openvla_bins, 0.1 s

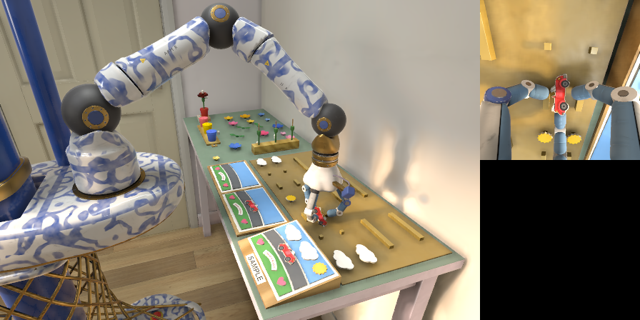R 204 141 747, 3 91 41, -99 -3 15, 37, tips 0 -26 133, 23 13 132, -23 14 133. Base. Camera 470, -3 -90 -44

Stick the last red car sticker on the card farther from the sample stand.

128 128 128 131 128 129 65 128 128 128 128 128 128 128 128 128 128 128 128
